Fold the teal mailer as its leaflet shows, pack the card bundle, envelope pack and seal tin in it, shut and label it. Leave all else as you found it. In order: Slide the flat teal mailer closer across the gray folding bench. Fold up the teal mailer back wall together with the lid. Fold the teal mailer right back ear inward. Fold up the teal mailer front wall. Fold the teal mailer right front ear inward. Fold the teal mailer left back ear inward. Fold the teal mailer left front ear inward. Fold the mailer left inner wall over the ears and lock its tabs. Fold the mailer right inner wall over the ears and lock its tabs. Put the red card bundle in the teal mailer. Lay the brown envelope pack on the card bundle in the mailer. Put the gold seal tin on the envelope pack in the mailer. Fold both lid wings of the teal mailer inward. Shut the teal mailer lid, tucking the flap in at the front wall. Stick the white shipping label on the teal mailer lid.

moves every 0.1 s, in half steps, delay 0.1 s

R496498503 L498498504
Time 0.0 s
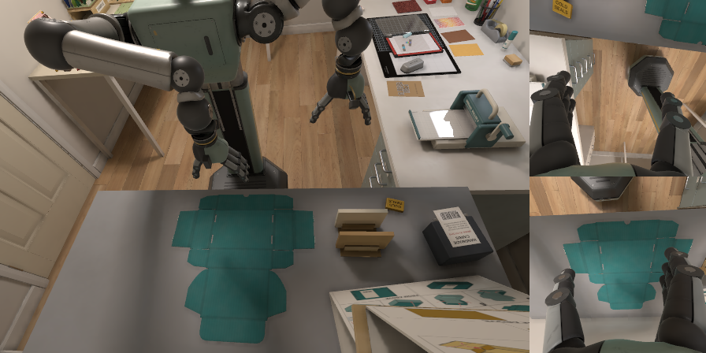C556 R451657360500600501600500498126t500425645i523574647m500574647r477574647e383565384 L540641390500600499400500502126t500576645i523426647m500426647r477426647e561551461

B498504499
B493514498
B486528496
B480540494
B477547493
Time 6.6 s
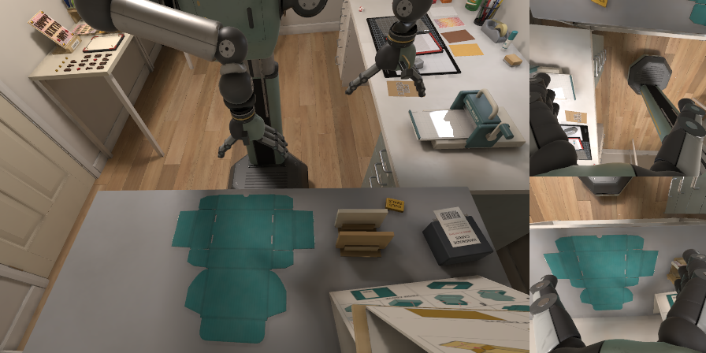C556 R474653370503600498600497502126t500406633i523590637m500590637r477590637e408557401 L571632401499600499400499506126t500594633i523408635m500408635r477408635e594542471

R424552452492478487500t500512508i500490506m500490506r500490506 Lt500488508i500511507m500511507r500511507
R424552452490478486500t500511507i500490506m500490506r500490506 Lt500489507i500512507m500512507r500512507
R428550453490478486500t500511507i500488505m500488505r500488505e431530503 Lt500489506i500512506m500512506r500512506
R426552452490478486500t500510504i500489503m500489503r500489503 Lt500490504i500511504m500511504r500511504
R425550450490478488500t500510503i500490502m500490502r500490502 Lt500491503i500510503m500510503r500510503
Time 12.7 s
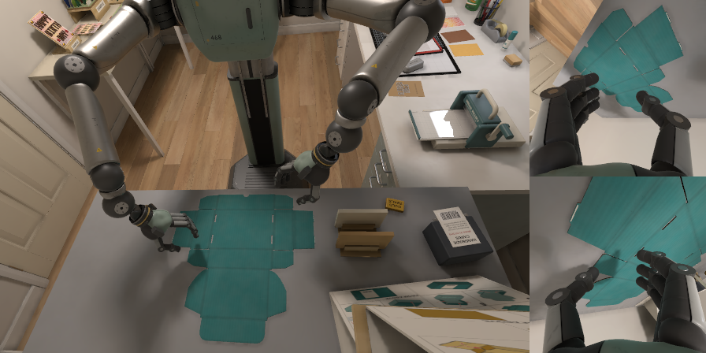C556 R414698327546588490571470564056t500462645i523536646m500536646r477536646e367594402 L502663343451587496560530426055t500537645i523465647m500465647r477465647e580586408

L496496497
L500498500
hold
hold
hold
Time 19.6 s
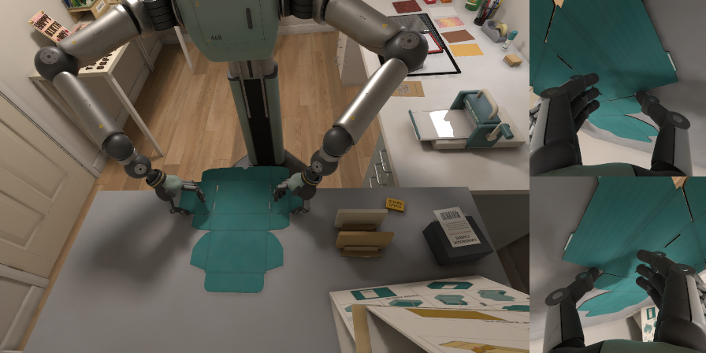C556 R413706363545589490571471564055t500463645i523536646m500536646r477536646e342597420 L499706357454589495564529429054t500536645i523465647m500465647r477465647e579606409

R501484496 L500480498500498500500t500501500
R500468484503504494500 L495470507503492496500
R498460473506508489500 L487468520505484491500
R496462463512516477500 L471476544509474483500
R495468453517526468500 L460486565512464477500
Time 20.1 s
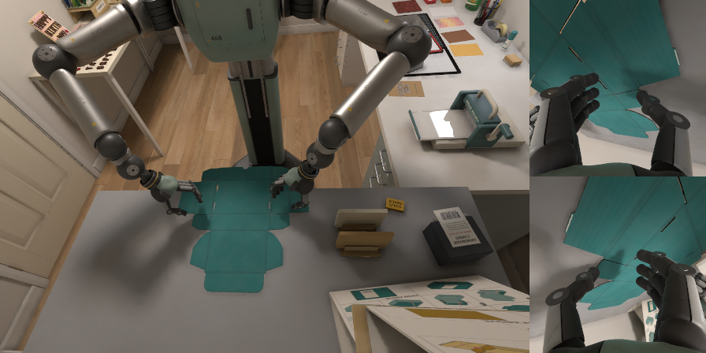C556 R413699358550586491572464560055t500463645i523536646m500536646r477536646e342595420 L497700360459591494572528436055t500537645i523465647m500465647r477465647e580603408

R494474448520530463500 L452492576512458472500
R494476444521532459500 L449496583515454470500
R494478444521534459500 L448500585515452470500e408502443
R496478445523534459500 L448502585515452470500e390498441
R498484445520532461500 L447506579514458474500e383496448
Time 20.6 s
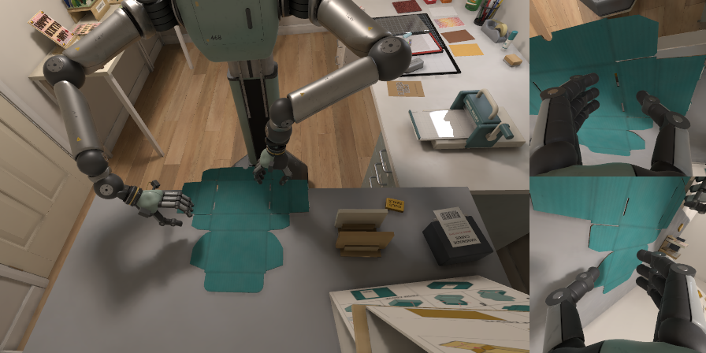C556 R412692343575565487566430528055t500463645i523536646m500536646r477536646e343604421 L484699381486599494596512474055t500537645i523465647m500465647r477465647e565603398

R500494447518530464500 L450514573511466479500e387482456
R505508456512522474500 L461524555506478487500e410480470
R509522467507514483500 L474532536501490494500e439504487
R513522480503506492500 L489532519492496499500e472516496
R513520492 L500532510484498502500
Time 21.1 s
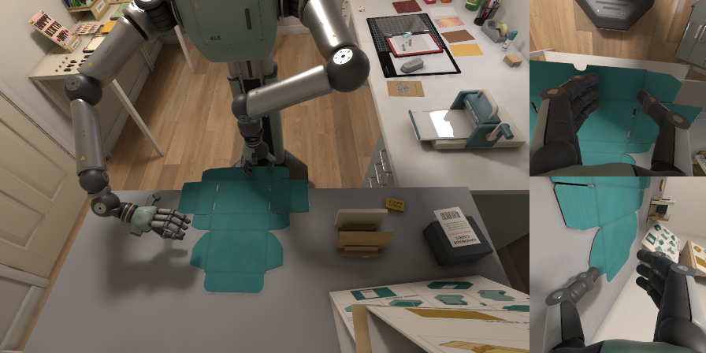C556 R413694331586547478549413506055t500463645i523536646m500536646r477536646e349617419 L473705395500600498600500495055t500537645i523465647m500465647r477465647e539601389

R509514497 L503528509475500502500
R504508501 L501522508469500501500
R510504502 L499514506473500502500
R518502501 L499510504482500501500
R535500497 L502506502490500500500
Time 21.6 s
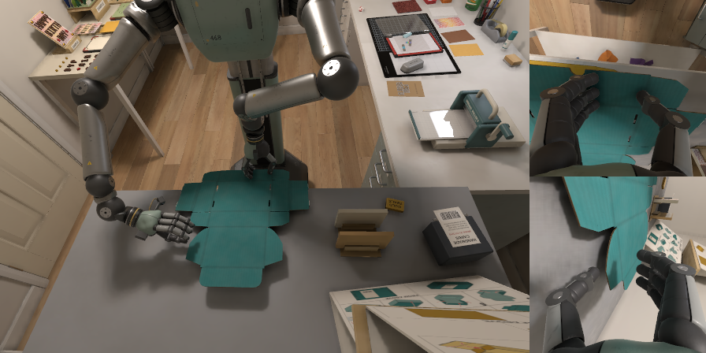C556 R415697330586547478549413505055t500463645i523536646m500536646r477536646e353620417 L473711396499597476600500496055t500537645i523465647m500465647r477465647e534606388

R549498497
R557496497 L504496501
R553498496 L502494500504500501500
R535502497 L502488498512500500500
R518504499 L501480496518500499500
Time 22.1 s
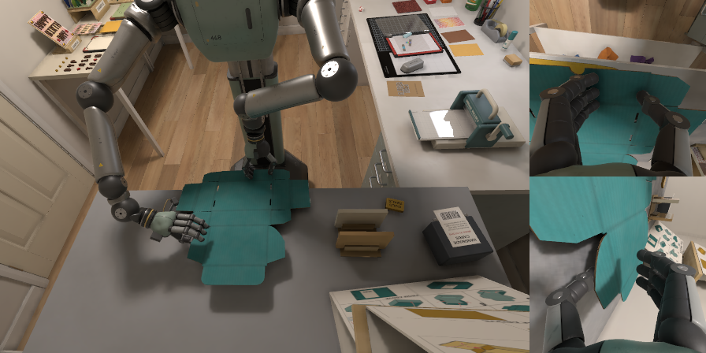C556 R427698328586547478549413505055t500463645i523536646m500536646r477536646e357622414 L473712396499597475600500496055t500537645i523464647m500465647r477465647e533607388

R507504497 L501466494520500499500
R502504498t500499500 L499458492514500500500
R502504500 L499456482494500501500
L498458471472500500500e475450490
L497468457455500501500e451448490
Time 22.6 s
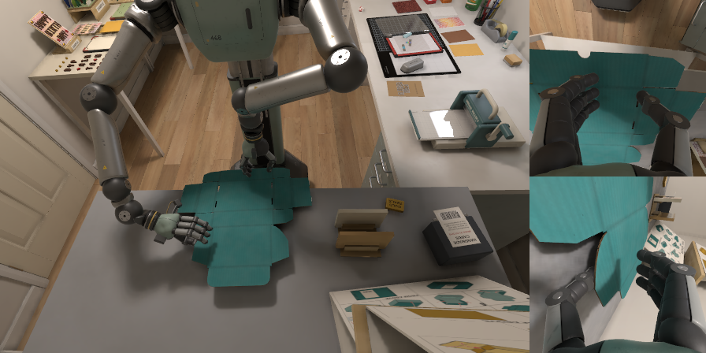C556 R429700327586547478549413505055t500463645i523536646m500536646r477536646e359623413 L473702392499598481600500496055t500537645i523464647m500465647r477465647e537600388

R500498502 L496478447445500502500e438472493
L495488443443500501500e418484495
L493492440443500501500e395490500
Rt500501500 L496508449449500502500e385504509
L496522459455500503500e394534516
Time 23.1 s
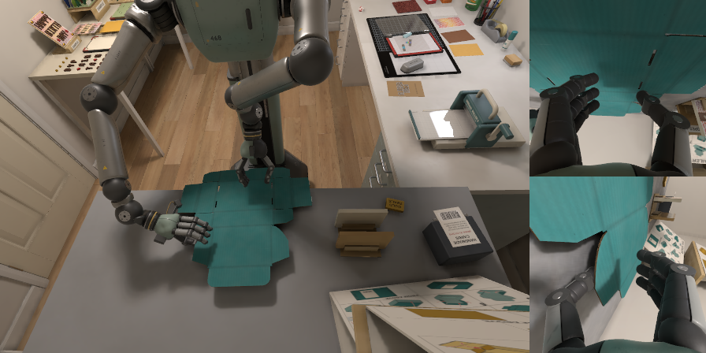C556 R429700327586547478549413505056t500462645i523536646m500536646r477536646e359623413 L471697376498577436600500496055t500537645i523464647m500465647r477465647e517592387

L498530473467500501500e424552519
L500538490482500501500
R504498503 L502532498492500501500
L504518503
hold
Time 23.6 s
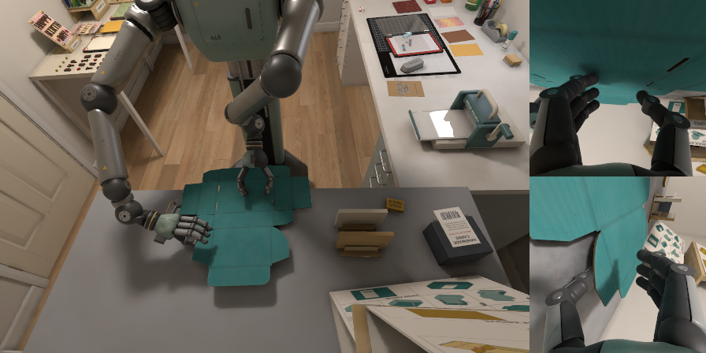C556 R429700327586547478549413505056t500462645i523536646m500536646r477536646e360623413 L470704370496561421600501495055t500537645i523465646m500465647r477465647e500602390

L506510503500498498500
hold
hold
R508490503496496501500
R513484508489490504500t500502499 L503510505
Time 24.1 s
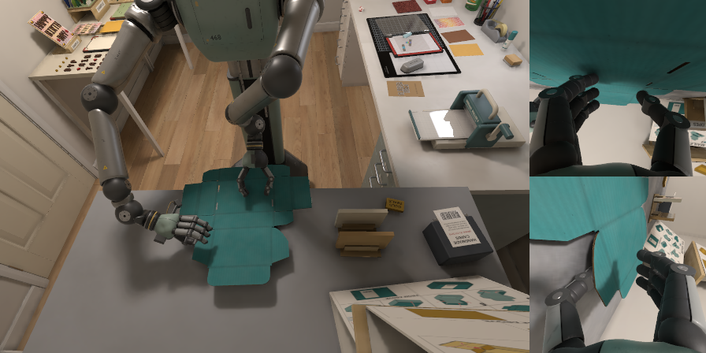C556 R429700327586547478549413506056t500462645i523536646m500536646r477536646e360623413 L470704370495561421600502495055t500537645i523465646m500465647r477465647e500603390

R522472516481480507500 L503512505i500499502
R529460525472472510500
R527450535466466511500t500504500
R522446544460460510500t500505500
R512450552456458507500t500506500e473446504 L505512505i500496503
